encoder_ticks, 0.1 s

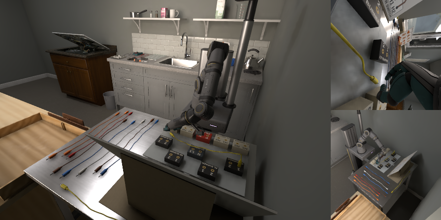R joints -34 27 -21 110 -44 67 77, 416 -48 137, -47 -39 -79, 64 -77 0, 6, tips 15 26 89, 15 53 90, 5 36 61. Torso joints 547. Base. Camera 1023 229 621, -78 -40 -49, -47 88 1
1664,2353,1806,3303,1544,2807,2926,6,15,26,89,15,53,90,5,36,61,547,0,0,2048

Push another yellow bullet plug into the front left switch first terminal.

1666,2432,1793,3249,1607,2820,2951,8,15,25,90,15,53,91,5,36,62,548,0,0,2048
